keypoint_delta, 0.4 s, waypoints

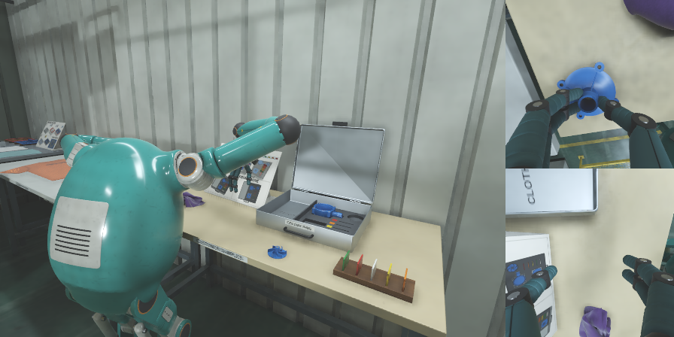R -45 358 1111, 0 100 0, -53 0 -85, 96, tips 0 -57 146, 12 56 147, -12 56 147. L -554 467 1281, 0 100 0, 68 0 -74, 19, tips 0 18 144, 12 -17 146, -12 -19 146. Base. Camera 511, 0 25 97, 100 -1 0

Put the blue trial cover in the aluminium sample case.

R500500500503500504498500496t500499500i500501500m500500500 L501418500489500511509500489t500481492i500514495m500516494
